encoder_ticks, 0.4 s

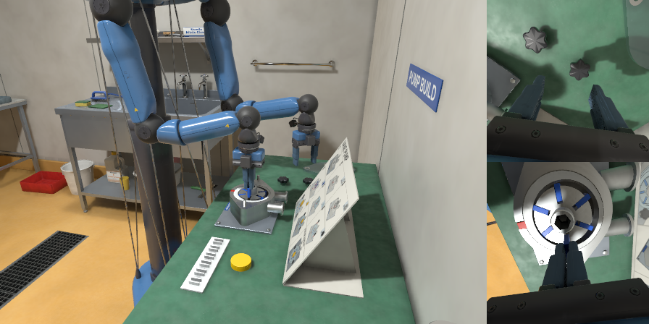R joints -30 5 99 0 -104 97, 415 -21 122, 1 0 -100, 92 39 1, 7. L joints 10 4 99 0 -102 -46, 456 284 114, 0 0 -100, 58 81 0, 66. Torso joints 819. Base. Camera 995 -783 596, -57 72 -38, 79 62 -2
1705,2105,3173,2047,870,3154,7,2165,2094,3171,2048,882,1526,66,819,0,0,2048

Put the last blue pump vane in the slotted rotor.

1704,2101,3147,2047,899,3161,0,2166,2094,3171,2048,882,1526,66,819,0,0,2048
